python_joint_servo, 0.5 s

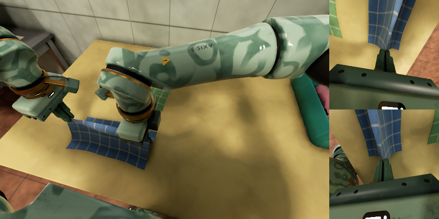R joints 112 -9 -98 101 -111 94 -11, 335 116 882, -1 0 -100, 100 3 -1, 2. L joints 111 91 -100 141 -126 107 107, 334 353 883, 1 0 -100, -100 -1 -1, 2. Torso joints 223. Base. Head 15 55. Camera 187 19 1246, 55 15 -82, 26 -97 0
right.servo_j([1.951, -0.166, -1.713, 1.765, -1.945, 1.646, -0.184])
right.gripper.move(0.002)
left.servo_j([1.929, 1.594, -1.738, 2.466, -2.207, 1.871, 1.861])
left.gripper.move(0.002)
torso.move(0.223)
base.move(0.000, 0.000, 0.000)
head.move(0.261, 0.959)

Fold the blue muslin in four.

right.servo_j([2.055, -0.143, -1.621, 1.729, -1.864, 1.738, -0.273])
right.gripper.move(0.001)
left.servo_j([2.028, 1.537, -1.602, 2.418, -2.143, 2.093, 1.751])
left.gripper.move(0.001)
torso.move(0.222)
head.move(0.260, 0.958)
